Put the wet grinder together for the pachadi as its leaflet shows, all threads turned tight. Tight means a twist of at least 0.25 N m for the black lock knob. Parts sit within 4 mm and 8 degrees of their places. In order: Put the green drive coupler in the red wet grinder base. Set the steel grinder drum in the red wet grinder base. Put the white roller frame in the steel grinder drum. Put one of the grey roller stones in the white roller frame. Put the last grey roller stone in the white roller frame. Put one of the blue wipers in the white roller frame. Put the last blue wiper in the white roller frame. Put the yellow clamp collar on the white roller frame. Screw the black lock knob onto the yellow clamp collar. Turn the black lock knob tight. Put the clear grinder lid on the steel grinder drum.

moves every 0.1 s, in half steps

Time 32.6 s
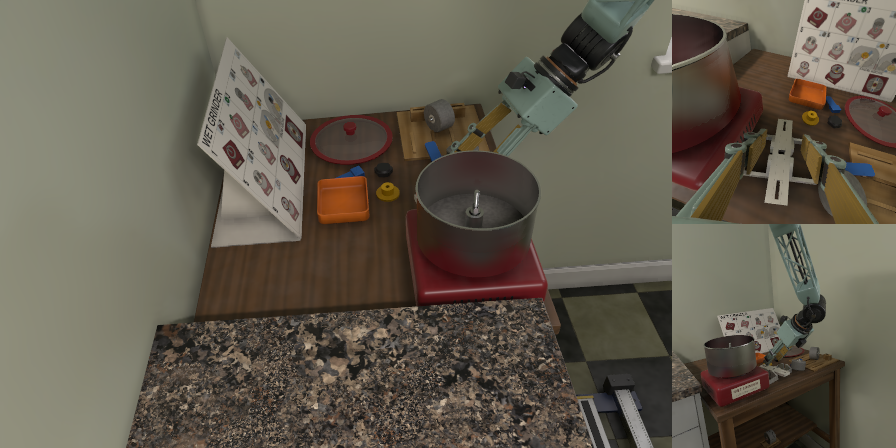C543 R547688480432572486480500598067e618529428

hold
R500520500
R500546500
R500556500
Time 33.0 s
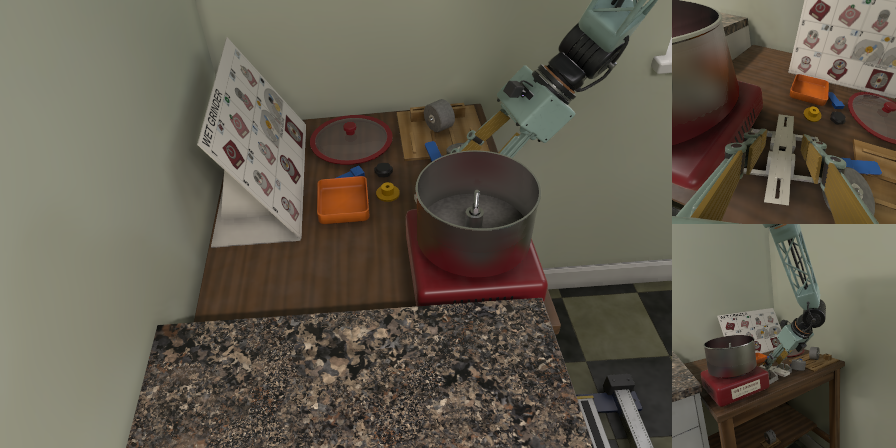C543 R547694480432572486480500598067e618533429

R500546500
R500532500
R500528500
R500518500
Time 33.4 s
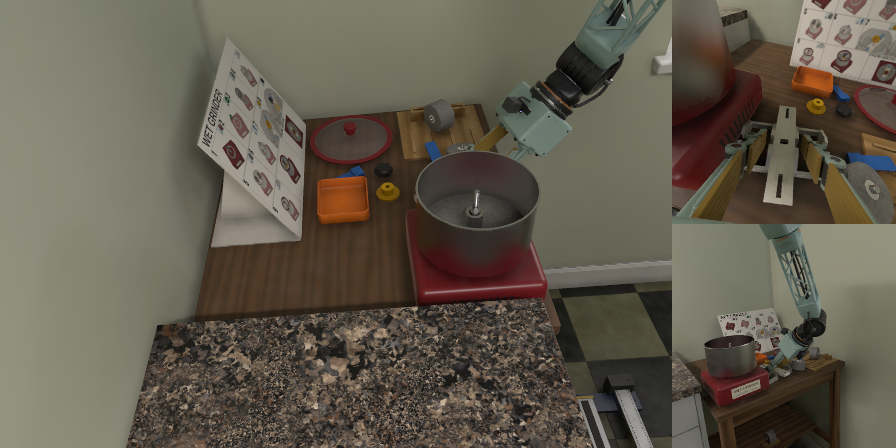C543 R547701480432572486480500598067e617540432

hold
hold
R500500500502500500470
R500500500
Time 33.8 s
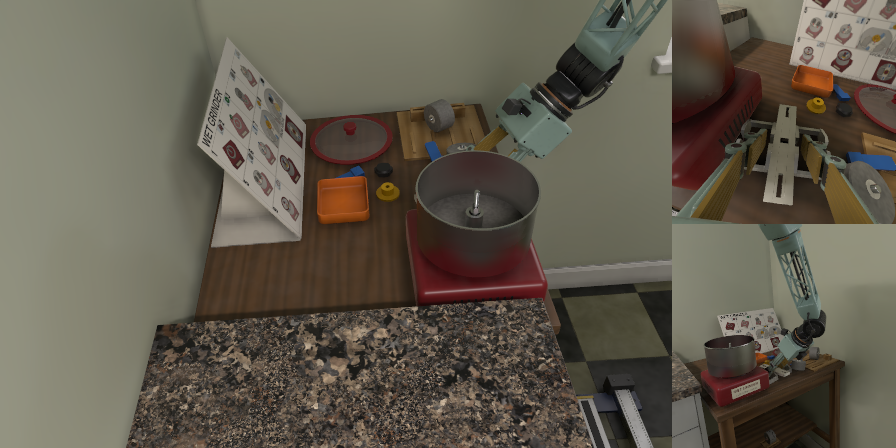C543 R547702480432572486480500598066e617540432

R500500500500500500500
hold
hold
hold
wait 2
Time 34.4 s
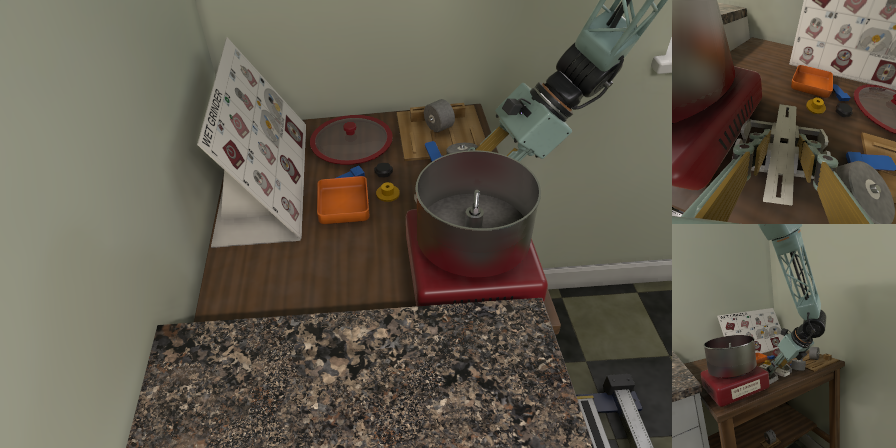C543 R547702480432572487480500598051e617540432

R500466500
R500430500
R502398500
R500392500
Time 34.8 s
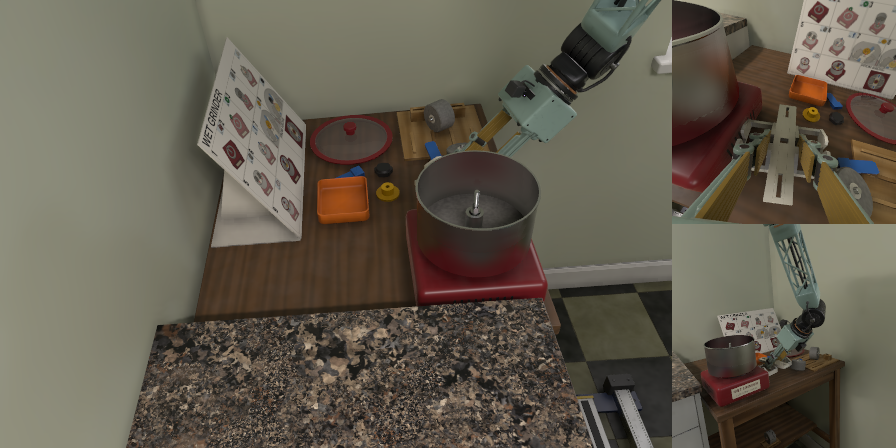C543 R547689481432572488481499598051e618529428

R500386498
R500384500
R498386500
R498386498
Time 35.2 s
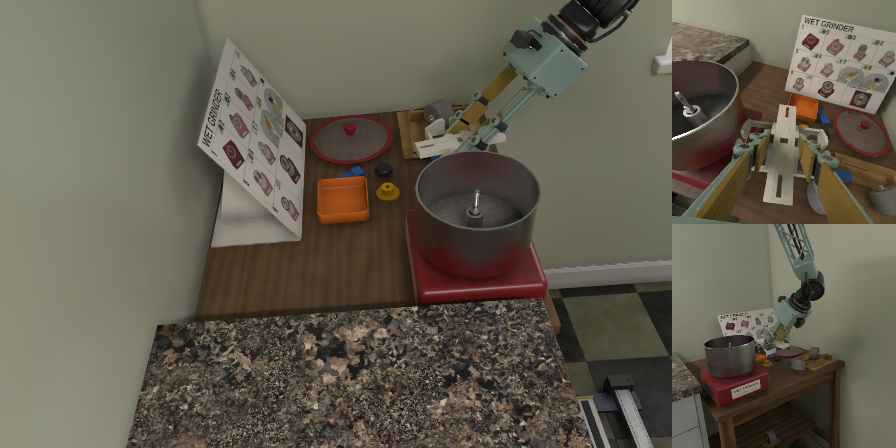C543 R547665480432573488481499598051e620511419

R499386492
R501392480
R499414452498504500500
R496440420498508500500
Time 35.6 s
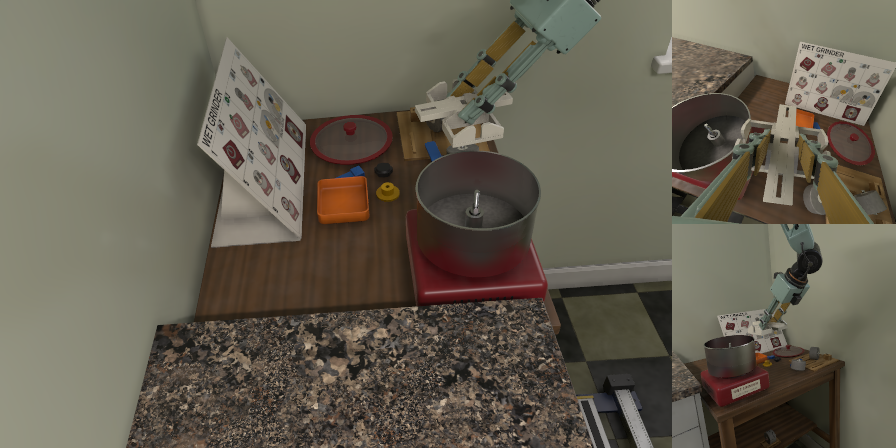C543 R547643475432573488482499598051e621494407

R497472399498510502500
R498498391498510500500
R496514389496508501500
R495516387496508499500
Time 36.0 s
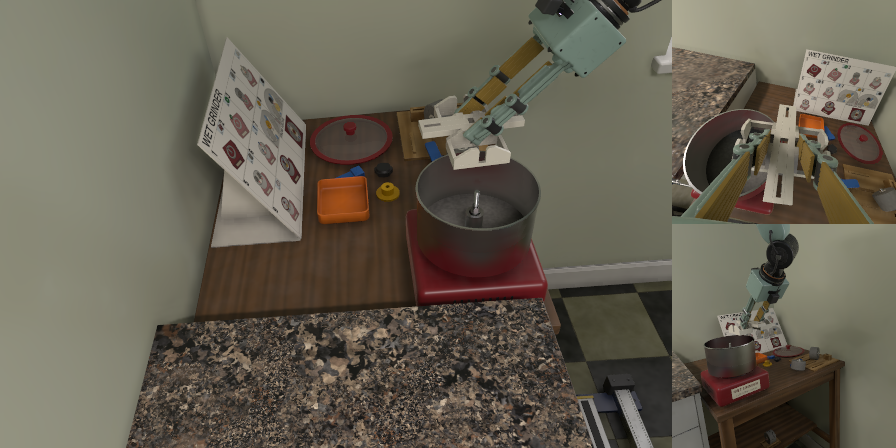C543 R546641453430572496492498600051e621480395

R498518391495508497500
R496518395496506499500
R497530428496502499500
R499542466496500499500
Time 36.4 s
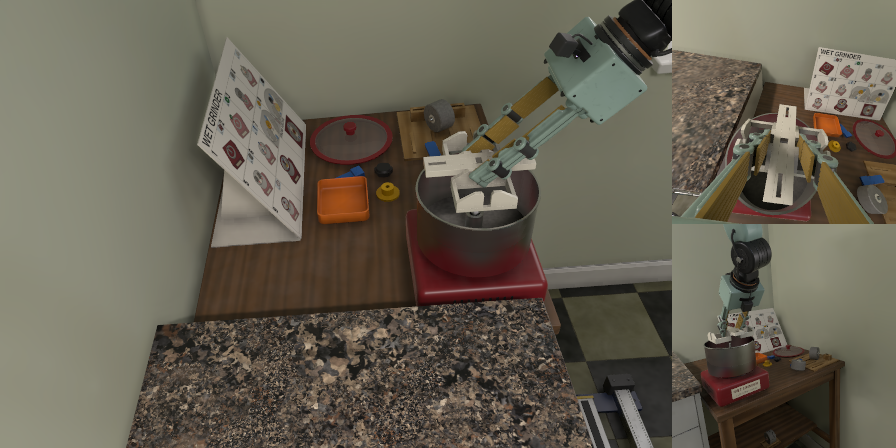C543 R546645432431572501500498600051e618475388

R499550490
R498546498
R500526502
hold
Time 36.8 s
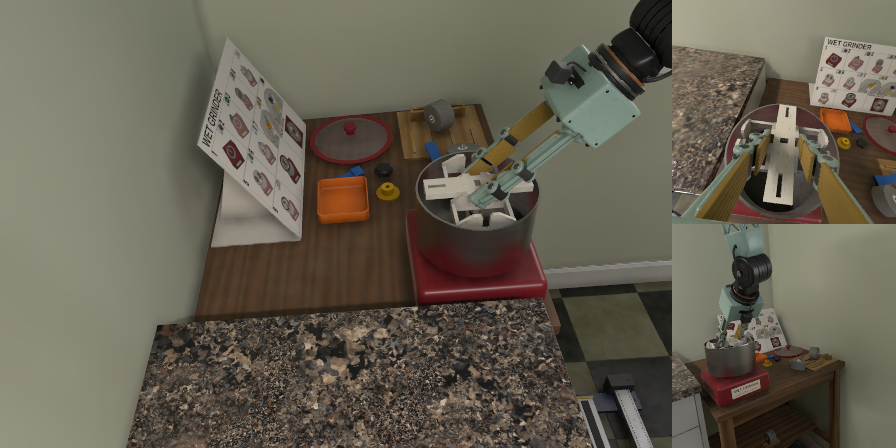C543 R546654431431572499498500600051e616482395

hold
hold
R500502500
R500504500
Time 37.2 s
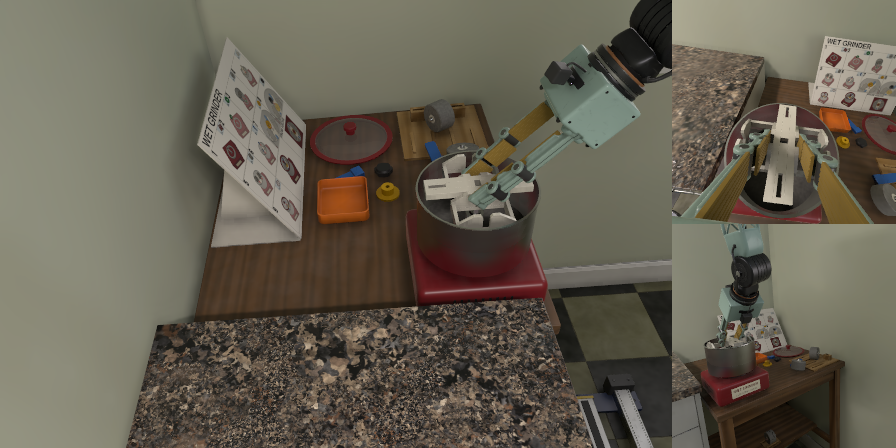C543 R546654431431572499499500600051e616481395

R500508500
R500510500
R500510500
R500508500
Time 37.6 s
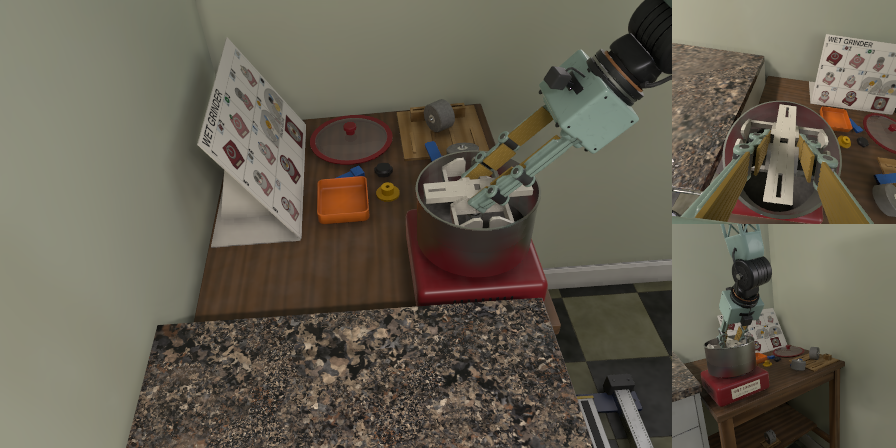C543 R546656431431572499498500600051e615483396

R500508500
R500510500
R500512500
R502510500
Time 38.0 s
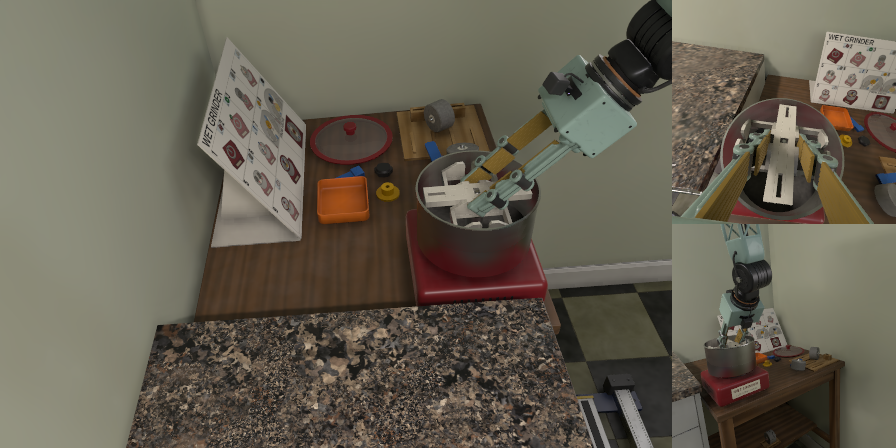C543 R546659431431572499498500600051e615485398

R502510500
R500510500
R500510500
R500508500
